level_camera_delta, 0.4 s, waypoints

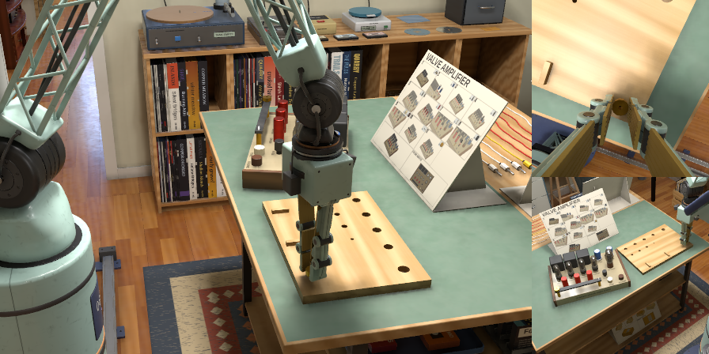R 90 748 1114, 0 100 0, 46 0 -89, 25. Camera 809, 0 45 89, 100 0 0

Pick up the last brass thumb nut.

R472466653500452500475
